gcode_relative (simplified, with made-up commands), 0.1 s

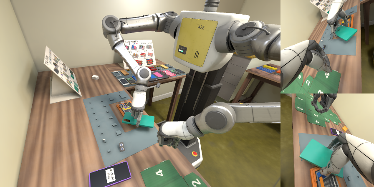R 467 76 49, 0 1 -100, 67 74 0, 51, tips 11 4 134, 16 95 135, 7 48 71, -11 45 64. L 466 289 93, 1 0 -100, -64 77 -1, 0, tips 19 -44 122, 20 -57 123, 7 -48 73, -11 -45 65. Base. Camera 744 495 528, -45 -71 -54, -86 50 7

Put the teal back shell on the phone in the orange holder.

T1 G91 G1 X-0.1 Y-12.3 Z-0.1 A0.0 B-0.1 C-4.2 S35.8
